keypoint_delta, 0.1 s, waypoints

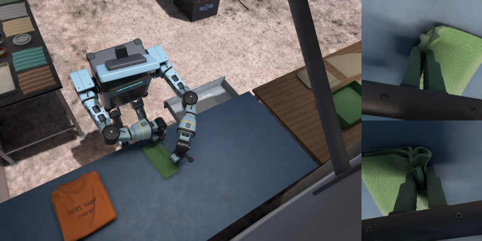R -78 1488 805, -12 99 -11, 73 16 66, 15. L 62 1486 656, -12 99 -11, -74 -16 -66, 7. Base. Camera 2323, 5 83 56, 100 -6 0

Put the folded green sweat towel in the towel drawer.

R478436490501497492487498486 L491436505501497488490497485 B500500500
